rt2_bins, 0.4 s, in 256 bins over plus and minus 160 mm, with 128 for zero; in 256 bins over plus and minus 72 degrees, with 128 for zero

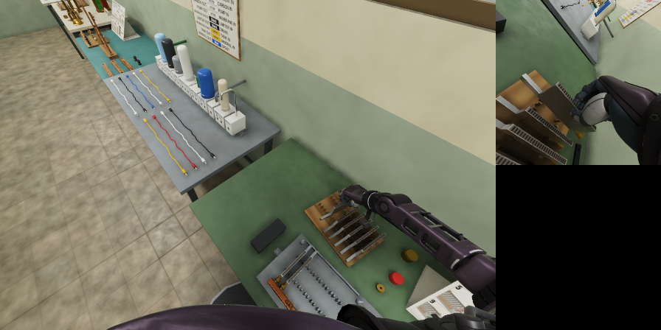R 462 -348 126, 10 -15 -98, 84 55 0, 4, tips 13 33 103, 18 50 104, 3 50 104, -9 34 55, -18 32 50. Base. Camera 124 0 793, 59 4 -80, 6 -100 0

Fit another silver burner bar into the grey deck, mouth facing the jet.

0 134 184 141 108 121 155 255 128 128 128 128 128 128 128 128 128 128 128 128 128 128 128 128 128 128
